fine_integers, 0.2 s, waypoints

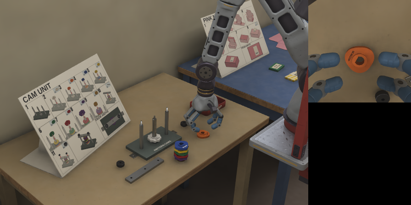R 598 201 813, -1 0 -100, 44 90 -1, 48, tips 19 -32 131, 18 32 131, -18 31 130, -18 -32 131. Base. Camera -290 1374 1746, 61 -62 -49, -71 -70 1
59761,20138,81316,-7144,-30531,82,4779,1880,-3213,13083,1842,3166,13081,-1842,3148,13033,-1842,-3204,13071,0,0,0

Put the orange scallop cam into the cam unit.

59813,20140,79228,-7148,-30536,70,4802,1841,-3178,13084,1842,3178,13084,-1842,3168,13034,-1842,-3176,13074,1,0,0
